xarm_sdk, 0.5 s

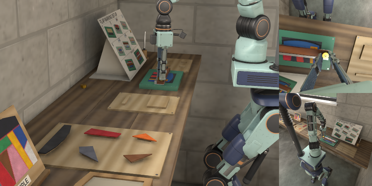R 396 140 61, 0 1 -100, -37 93 1, 25. Base. Camera 213 1910 525, 15 -94 -30, -99 -16 2
arm.set_servo_cartesian([395.8, 139.7, 61.1, 179.5, 0.3, -158.6])
arm.set_gripper_position(154)
base.move(0.0, 0.0, 0.0)

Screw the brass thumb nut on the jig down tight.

arm.set_servo_cartesian([397.1, 137.9, 61.0, 180.0, 0.1, -159.8])
arm.set_gripper_position(232)
base.move(-0.1, 0.1, 0.0)
